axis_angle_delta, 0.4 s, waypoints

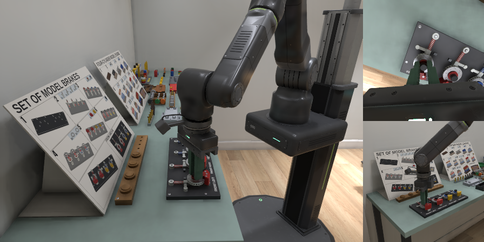R 569 164 50, 0 0 -100, 7 -100 0, 15. Base. Camera 825 612 405, -40 -83 -38, -90 43 0

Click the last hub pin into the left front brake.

position: 0.0 0.0 -0.1; rotation: -0.55 0.83 -0.01 0.1; gripper: 5.0
base: 0.0 0.0 0.0
